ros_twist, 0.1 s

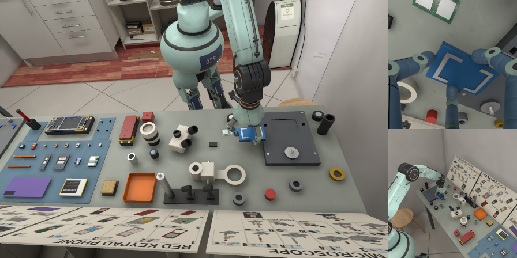R 528 -236 881, 1 0 -100, 66 76 1, 56, tips 0 -33 146, 33 18 146, -33 18 146. Base. Camera 810 -607 1514, -53 31 -79, 63 76 -13

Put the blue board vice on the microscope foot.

twist: {linear: {x: 0.062, y: 0.202, z: 0.033}, angular: {x: -0.03, y: -0.03, z: -0.14}}
gripper: {position: 0.041}
thumb: {thumb_x: 0.000, thumb_y: 0.000, thumb_z: 0.000}
index: {index_x: 0.000, index_y: 0.000, index_z: 0.000}
middle: {middle_x: 0.000, middle_y: 0.000, middle_z: 0.000}
cmd_vel: {linear: {x: 0.000, y: 0.000}, angular: {z: 0.00}}
